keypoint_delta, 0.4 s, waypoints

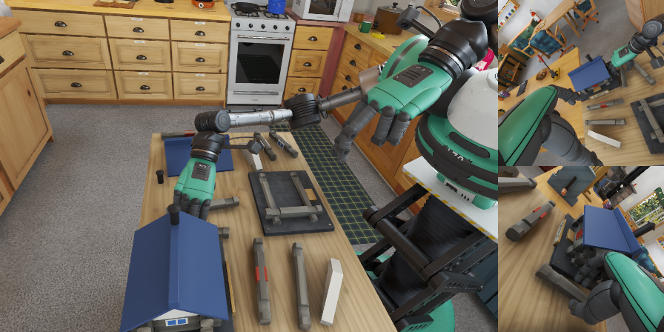R -67 501 445, -17 97 -19, 0 -19 -98, 28, tips 15 25 124, 23 68 125, 6 68 125, -10 40 66, -22 39 59. L 217 247 408, 0 100 0, 91 0 42, 96, tips 15 12 123, 24 -105 124, 6 -106 125, -10 -40 66, -21 -39 60. Base. Camera 1280, 6 60 80, 100 -10 0

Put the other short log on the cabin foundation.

R501513500500498496500500504t500501500i500500500m500499500r500500500l501500500 L500500500t500500500i500500500m500500500r500500499l500500500 B500500500
